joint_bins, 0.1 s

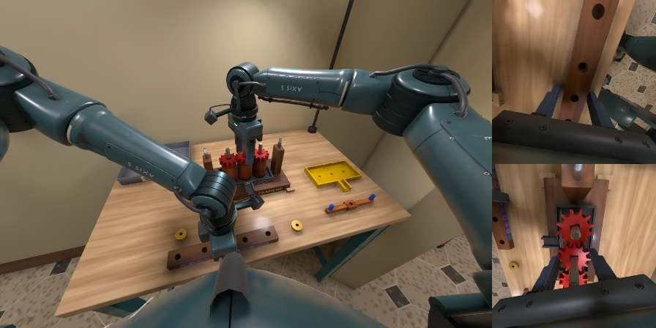R joints 102 14 -97 77 -78 89 -53, 505 -27 127, -1 0 -100, 90 43 -1, 54. L joints 110 14 -120 127 -87 59 27, 285 36 12, 0 0 -100, -98 -18 0, 50. Torso joints 263. Base. Head -4 42. Camera 113 -5 438, 74 -5 -67, -7 -100 0

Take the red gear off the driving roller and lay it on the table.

129 128 129 128 129 129 128 103 129 129 129 129 130 129 127 115 128 128 128 128 128 128
